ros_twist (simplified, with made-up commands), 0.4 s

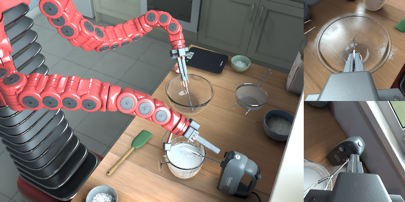R 886 -7 210, 83 17 -53, 51 -62 60, 0. L 608 369 119, 51 -51 -69, -71 -71 1, 3. Camera 993 -648 1093, -33 61 -72, 88 48 0

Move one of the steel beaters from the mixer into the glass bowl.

right_twist: {linear: {x: 0.000, y: 0.000, z: 0.000}, angular: {x: 0.00, y: 0.00, z: 0.00}}
right_gripper: {position: 0.000}
left_twist: {linear: {x: 0.001, y: -0.001, z: -0.031}, angular: {x: -0.01, y: 0.01, z: 0.00}}
left_gripper: {position: 0.018}
